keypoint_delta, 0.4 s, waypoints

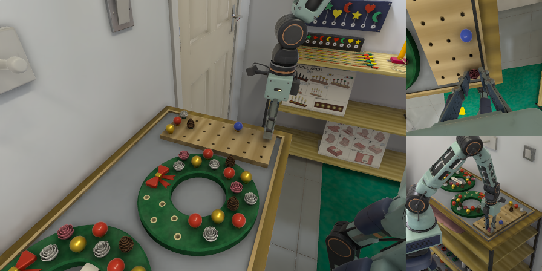R 204 416 599, 0 100 0, 31 0 95, 27. Base. Camera 471, 1 59 81, 100 -1 0

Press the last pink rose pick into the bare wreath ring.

R495463494504499509497499490 B500500500
